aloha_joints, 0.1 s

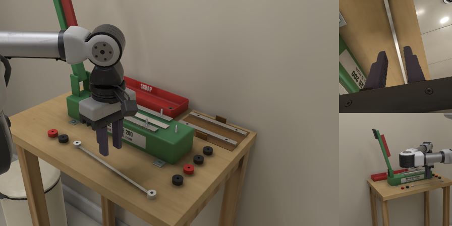R joints -73 90 88 138 88 91 41, 563 25 64, 0 0 -100, -97 26 0, 27. Torso joints 596. Base. Camera 76 -327 487, 79 36 -49, 43 -90 5
[-1.282, 1.572, 1.534, 2.407, 1.541, 1.593, 0.709, 0.24, 0.596, 0.000, 0.000, 0.000]

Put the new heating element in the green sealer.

[-1.286, 1.547, 1.607, 2.410, 1.614, 1.563, 0.709, 0.18, 0.596, 0.000, 0.000, 0.000]
